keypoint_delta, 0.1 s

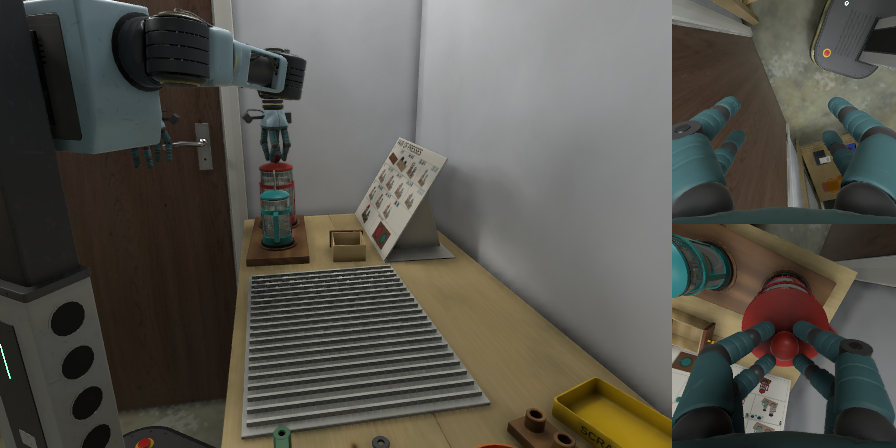R -180 205 1255, 0 100 -1, -50 1 87, 16, tips 19 -16 131, 19 16 131, -19 17 131, -19 -16 131. L -512 202 1186, 0 100 0, -17 0 -98, 80, tips 19 48 131, 19 -48 131, -19 -48 131, -19 48 131. Base. Camera 1201, 0 32 95, 100 1 0

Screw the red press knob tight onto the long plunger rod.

R500497500508499513493499489t500500500i500501500m500500500r500499500 L500500500499500496501500505t500500500i500500500m500500500r500500500 B500500500
